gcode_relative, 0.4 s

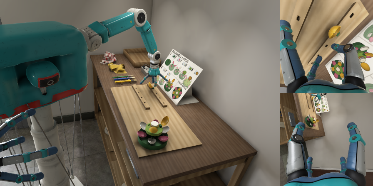R 490 -176 429, -7 97 -24, 92 15 37, 126, tips 0 -73 123, 72 0 123, 0 72 123, -72 0 123. L 77 759 106, 6 9 -99, -81 59 0, 39, tips 0 26 123, 96 0 109, 0 -26 123, -95 0 109. Base. Camera 863 -262 769, -58 64 -51, 71 70 8

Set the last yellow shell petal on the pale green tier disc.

T2 G91 G1 X-32.1 Y36.8 Z-37.1 A1.0 B-0.8 C7.7 S39.0
